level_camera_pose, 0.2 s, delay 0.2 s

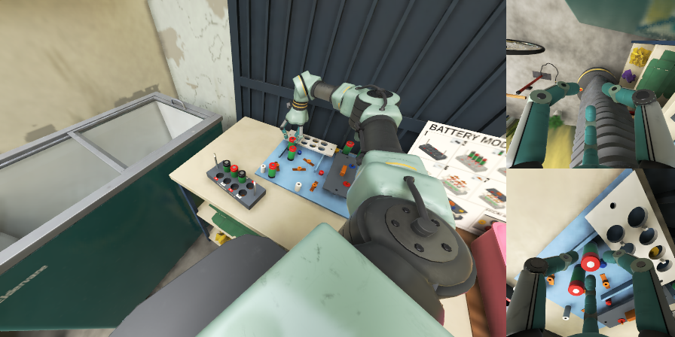R 190 485 654, 0 100 0, 97 0 -23, 43, tips 0 -29 146, 25 15 147, -26 15 147. L -482 328 12, 0 100 0, -13 0 99, 39, tips 0 28 146, 24 -14 147, -24 -13 146. Base. Head -37 47. Camera 1392, 0 73 68, 100 0 0
R547621413500600500597500477043t500500500i500500500m500500500 L380582253500600500487500599039t500500500i500500500m500500500 B500500500 E500500

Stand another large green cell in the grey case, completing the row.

R547624414500600500597500477043 L380582253500600500487500599040t500499500 E501500
